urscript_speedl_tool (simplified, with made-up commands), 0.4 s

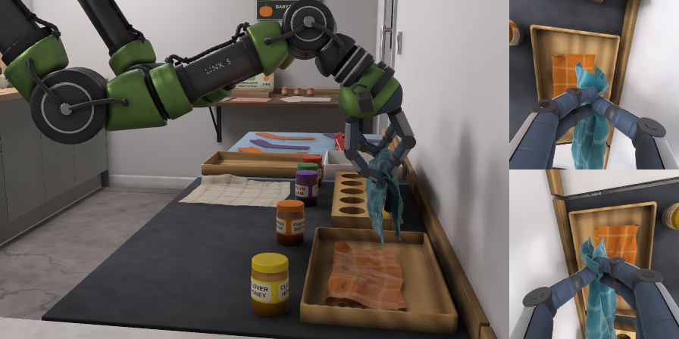R 188 188 832, 21 98 -4, -96 21 17, 0, tips 0 -6 142, 12 7 144, -12 13 147. L 220 186 1023, 22 98 -4, 96 -22 -16, 0, tips 0 7 142, 12 -4 145, -12 -6 144. Base. Camera 399, 0 21 98, 100 0 0

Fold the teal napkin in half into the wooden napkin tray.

right: speedl(in_tool([-0.009, -0.053, 0.011, 0.04, 0.00, -0.02]), a=5)
right: rq_move(255)
right: set_thumb([0.000, 0.000, 0.000])
right: set_index([0.000, 0.000, 0.000])
right: set_middle([0.000, 0.000, 0.000])
left: speedl(in_tool([0.010, 0.052, 0.012, -0.03, 0.00, -0.01]), a=5)
left: rq_move(255)
left: set_thumb([0.000, 0.000, 0.000])
left: set_index([0.000, 0.000, 0.000])
left: set_middle([0.000, 0.000, 0.000])
set_base([0.000, 0.000, 0.000])
